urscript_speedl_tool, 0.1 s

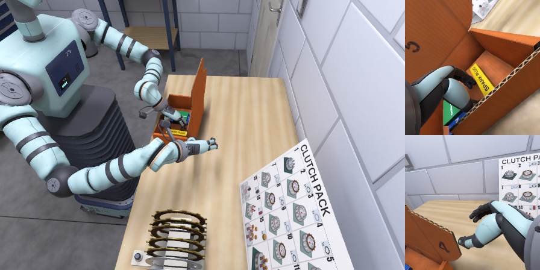R -7 597 472, 14 61 78, 98 0 -18, 48, tips 12 9 104, 18 69 105, 4 70 105. L -125 730 642, 0 100 -1, -98 0 18, 39, tips 13 -13 104, 18 -65 105, 4 -65 105. Base. Camera 745, -1 77 64, 100 1 0

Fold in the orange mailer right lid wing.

speedl(in_tool([0.003, -0.113, 0.002, 0.00, 0.00, 0.00]), a=5) # right
rq_move(104) # right
set_thumb([0.000, 0.000, 0.000]) # right
set_index([0.000, 0.000, 0.000]) # right
set_middle([0.000, 0.000, 0.000]) # right
speedl(in_tool([0.000, 0.000, 0.000, 0.00, 0.00, 0.00]), a=5) # left
rq_move(126) # left
set_thumb([0.000, 0.000, 0.000]) # left
set_index([0.000, 0.000, 0.000]) # left
set_middle([0.000, 0.000, 0.000]) # left
set_base([0.000, 0.000, 0.00])
